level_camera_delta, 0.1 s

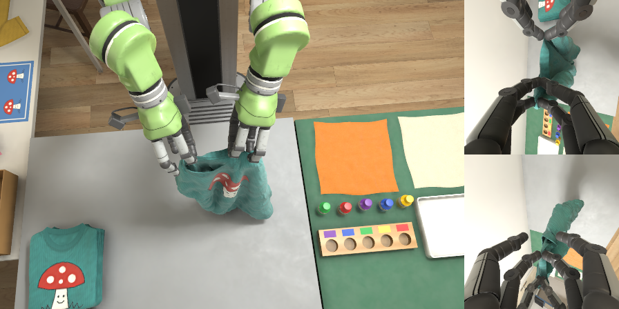R -94 685 224, 26 87 -41, -11 45 89, 44, tips 18 -29 147, 18 31 147, -18 7 148, -18 -8 148. L 20 680 238, -21 86 -46, -11 44 89, 0, tips 19 3 147, 18 -6 148, -18 -16 145, -18 0 144. Base. Camera 1179, 0 95 32, 100 0 0

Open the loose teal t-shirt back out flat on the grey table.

R499495500500500500501t500500500i500500500m500455464r500546463 L500495500t500469478i500546463m500541474r500463469 B500500500
